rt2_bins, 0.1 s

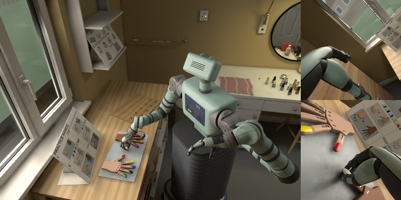R 469 -208 809, 3 -1 -100, 100 -6 3, 10, tips 12 28 105, 17 51 105, 3 51 106. L 355 364 1250, 38 -18 -91, -82 38 -42, 81, tips 13 10 103, 18 -89 104, 3 -90 105. Base. Camera 783 802 1930, -37 -73 -58, -88 47 -3

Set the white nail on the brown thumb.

0 128 128 128 128 128 128 255 128 126 129 128 129 128 128 128 128 128 128 128 128 128 128 0 128 128 128 128 128 128 128 128 128 128 128 128
